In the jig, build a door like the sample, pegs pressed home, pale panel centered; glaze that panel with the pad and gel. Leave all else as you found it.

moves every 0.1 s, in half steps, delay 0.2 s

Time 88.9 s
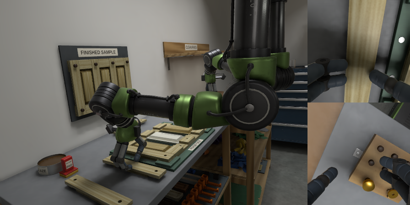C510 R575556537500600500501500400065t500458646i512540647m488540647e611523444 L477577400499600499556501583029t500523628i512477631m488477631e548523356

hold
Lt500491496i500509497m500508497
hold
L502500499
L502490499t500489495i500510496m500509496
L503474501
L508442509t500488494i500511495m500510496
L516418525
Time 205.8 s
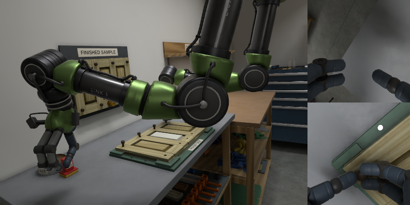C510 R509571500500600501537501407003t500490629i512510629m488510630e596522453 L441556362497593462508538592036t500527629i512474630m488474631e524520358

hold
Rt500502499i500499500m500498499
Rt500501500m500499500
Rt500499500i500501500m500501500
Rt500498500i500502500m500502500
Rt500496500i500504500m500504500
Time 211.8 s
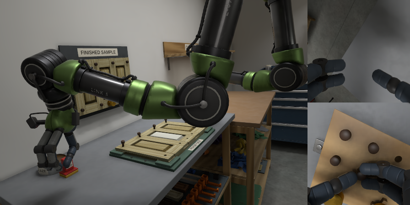C510 R564573522500600507494507400003t500489628i512510630m488510630e620522436 L441556362497593462508538592036t500527629i512474630m488474631e524520359

hold
R502494499
R502490499
R502486499496500501500
R502486499491500501500t500503499i500497498m500497498
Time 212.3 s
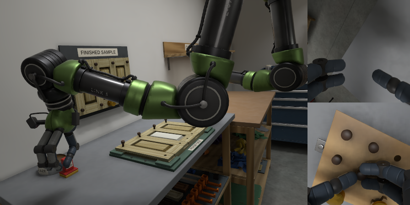C510 R564572522500600507494507400003t500489628i512510630m488510630e620522436 L441556362497593462508538592036t500527629i512474630m488474631e524520359

R498488504
R493492504
R490498507
R492502505
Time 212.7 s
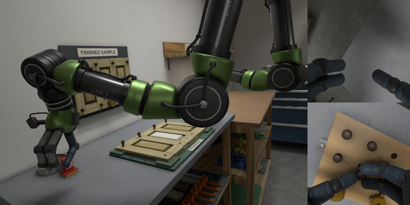C510 R564570523500600503494503400003t500489629i512510630m488510630e618522437 L441556362497593462508538592036t500527629i512474630m488474631e524520359

R495506503
R498508501
R500508500
R503508501
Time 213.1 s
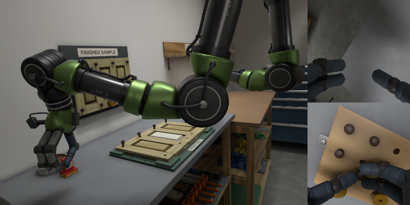C510 R562571523500600503494503400003t500489629i512510630m488510630e617522439 L441556362497593462508538592036t500527629i512474630m488474631e524520359

R503508501
R503508501
R502508499
R502504499
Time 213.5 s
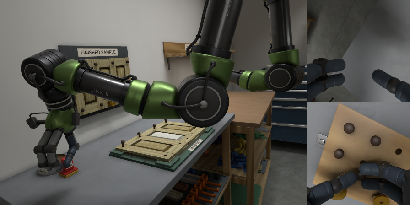C510 R562572524500600503494503400003t500489629i512509629m488510630e617522439 L441556362497593462508538592036t500527629i512474630m488474631e524520359

R502484499
R500462493
R485452462500496500500
R466458427499492498500
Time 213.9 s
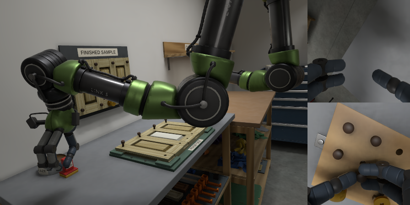C510 R562571524500600503494503400002t500489629i512509629m488510630e617522439 L441556362497593462508538592036t500527629i512474630m488474631e524520359

R448474388499488498500
R437488367498486501500
R432496356498484501500
R431500354498484501500
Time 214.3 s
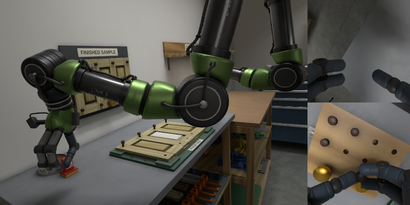C510 R557565513500600503498503400002t500489629i512509629m488510630e621522438 L441556362497593462508538592036t500527629i512474630m488474631e524520359

R431500354497484499500
R431500354496484501500
R429500353496484501500
R428500351497484502500
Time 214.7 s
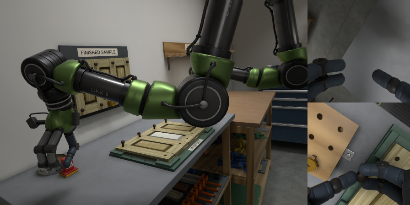C510 R543564485500600503509503400002t500489629i512508629m488510630e627521445 L441556362497593462508538592036t500527629i512474630m488474631e524520359

R428500351498484501500
R428500351497484499500i500499500
R428500351497484499500
R428498354496484501500
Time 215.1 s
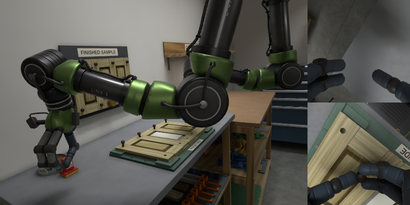C510 R532565463499600503517503401002t500489629i512508629m488510630e621523449 L441556362497593462508538592036t500527629i512474630m488474631e524520359

R429498353496484501500
R429498353496484501500
R429500353497484499500
R432500360497486499500
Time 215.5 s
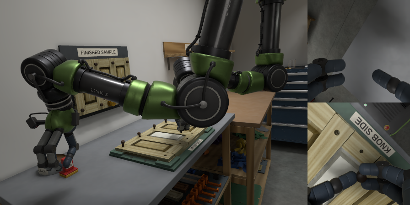C510 R519565437499600502526502404003t500490629i512509629m488510630e605523447 L441556362497593462508538592036t500527629i512474630m488474631e524520359

R442502383497488499500
R459504412498492501500
R477504450498494501500
hold
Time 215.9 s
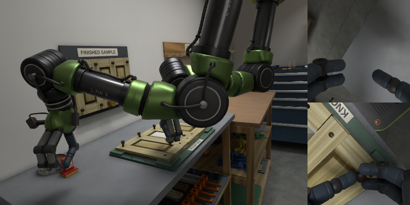C510 R507565413500600502535501406003t500490629i512509629m488510630e588520437 L441556362497593462508538592036t500527629i512474630m488474631e524520359

hold
R503498501
hold
R503500501
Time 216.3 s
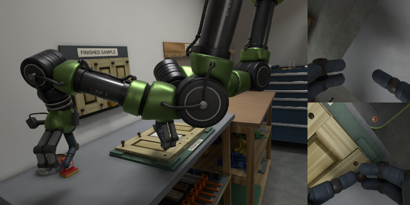C510 R504566406500600501537501407003t500490629i512509630m488510630e585519434 L441556362497593462508538592036t500527629i512474630m488474631e524520359

R500508507
R499516513
R497520514
R499520510
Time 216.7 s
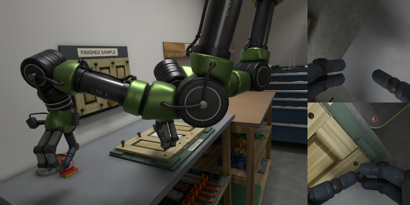C510 R504566407500600501537501407003t500490629i512509630m488510630e585519434 L441556362497593462508538592036t500527629i512474630m488474631e524520359

R502516506
R502512503
R503510501
R503508501
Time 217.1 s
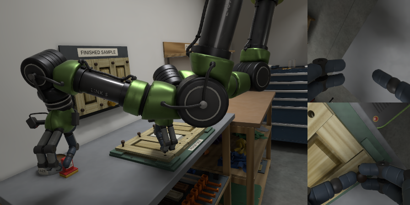C510 R504570408500600501537501407003t500490629i512509630m488510630e585519435 L441556362497593462508538592036t500527629i512474630m488474631e524520359

R503508501
R503506501
R503504501
hold
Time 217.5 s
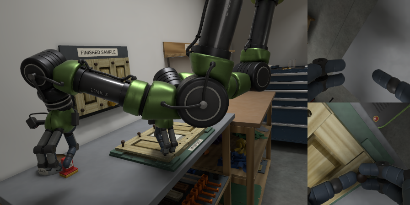C510 R503571408500600501537501407003t500490629i512509630m488510630e585519435 L441556362497593462508538592036t500527629i512474630m488474631e524520359

Ri500499500
Rt500502499i500500501
hold
Rm500498499
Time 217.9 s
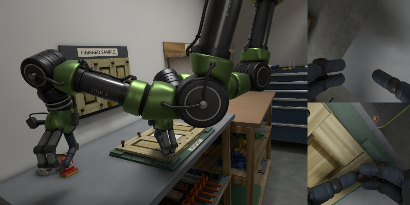C510 R503572408500600501537501407003t500490629i512509630m488510630e585519435 L441556362497593462508538592036t500527629i512474630m488474631e524520359

Rt500501500m500499500
Rt500499500i500501499m500501500
Rt500498500i500502500m500502500
Rt500496500i500504500m500503500
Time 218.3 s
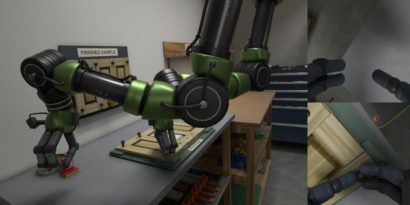C510 R503572408500600501537501407003t500489629i512509630m488511630e585519435 L441556362497593462508538592036t500527629i512474630m488474631e524520359

Rt500496500i500505500m500504500
Rm500504500
Rt500498500i500503500m500502500
R503496501t500498500m500501500
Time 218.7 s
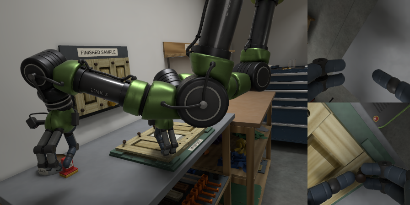C510 R503572408500600501537501407011t500485629i512513630m488514630e585519435 L441556362497593462508538592036t500527629i512474630m488474631e524520359

R503478501
R506460506
R521456536500504500500
R541466573501506502500
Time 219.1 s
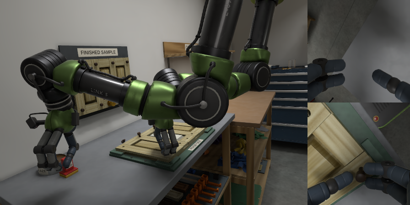C510 R503571408500600501537501407015t500483629i512515630m488515630e585519435 L441556362497593462508538592036t500527629i512474630m488474631e524520359

R563484610503510501500
R572496627503510501500
R576502634503512501500
R576504637503510501500
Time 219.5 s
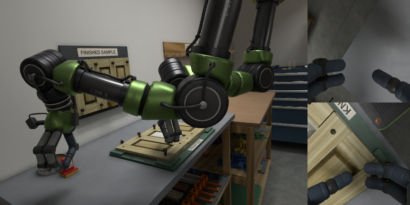C510 R509565418499600501534501406015t500483629i512515630m488515630e592521440 L441556362497593462508538592036t500527629i512474630m488474631e524520359

R576506637503510501500
R577506636503512501500
R576506634503512501500
R576506634503512501500
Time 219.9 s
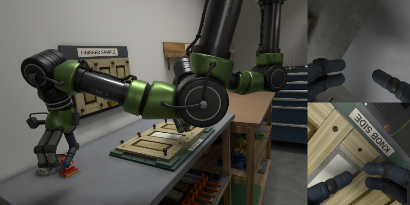C510 R522566442499600502528502404015t500483629i512515630m488515630e609523449 L441556362497593462508538592036t500527629i512474630m488474631e524520359

R576506634504510499500
R577506636504512499500
R576506637504512499500
R576506637504512502500
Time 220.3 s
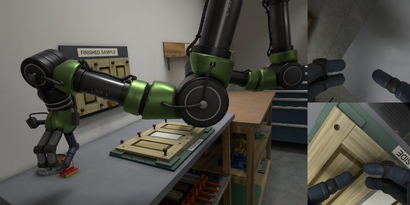C510 R536567469499600503521503402015t500483629i512515630m488515630e628521447 L441556362497593462508538592036t500527629i512474630m488474631e524520359

R575506635504510502500
R575506635504510499500
R574506638504512499500
R574506638504512499500
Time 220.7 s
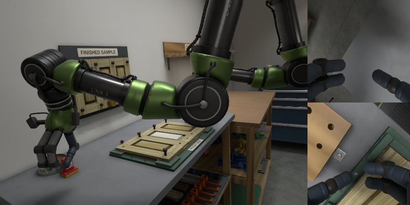C510 R549568493499600504514504401015t500483629i512515630m488515630e631520438 L441556362497593462508538592036t500527629i512474630m488474631e524520359

R574506638504512499500
R573508634504510499500
R562518612504508499500
R546530585504506499500
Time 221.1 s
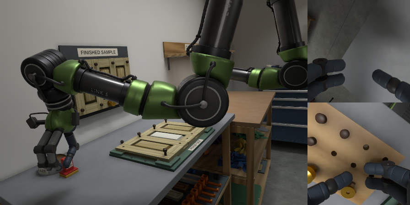C510 R561569513499600505508505400015t500483629i512515630m488515630e624521434 L441556362497593462508538592036t500527629i512474630m488474631e524520359

R525536548503504501500
R512536521
R503524505
hold
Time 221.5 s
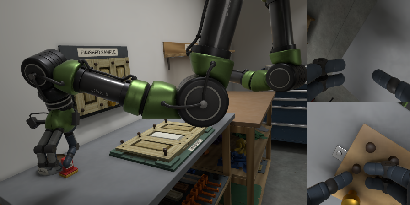C510 R569573530500600506503506400015t500483629i512515630m488515630e617522436 L441556362497593462508538592036t500527629i512474630m488474631e524520359

hold
Ri500501501m500501501
hold
Rt500504500i500497501m500497501
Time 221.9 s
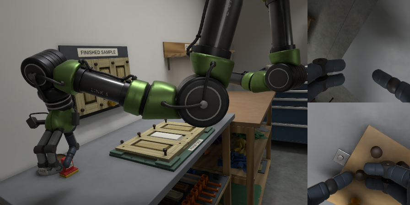C510 R570576531499600507503507400015t500483629i512515630m488515630e617522436 L441556362497593462508538592036t500527629i512474630m488474631e524520359

Ri500496501m500496501
Rt500505500
Rt500505500i500495500m500495500
Rt500505500i500495500m500495500
Rt500499500i500495500m500500501
Rt500501499i500500499m500499499
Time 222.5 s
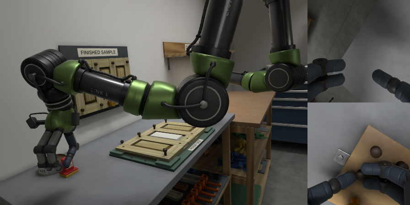C510 R570576530499600507503507400006t500488629i512511630m488511630e617522436 L441556362497593462508538592036t500527629i512474630m488474631e524520359

Rt500503498i500499499m500498499
Rt500505497m500497498
Ri500499499
Rt500504498i500498499
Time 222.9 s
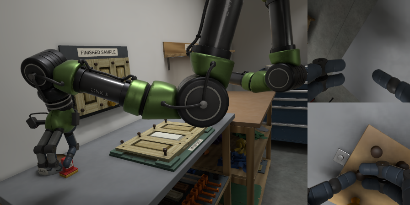C510 R570576531499600507503507400004t500488629i512509630m488511630e617522436 L441556362497593462508538592036t500527629i512474630m488474631e524520359

hold
R500500500
hold
hold
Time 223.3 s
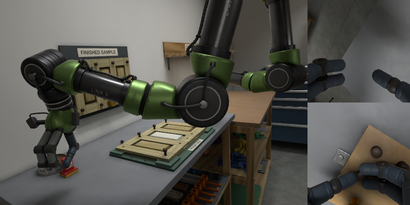C510 R570576531499600507503507400003t500489628i512509630m488511630e617522436 L441556362497593462508538592036t500527629i512474630m488474631e524520359

hold
R501498502
hold
hold
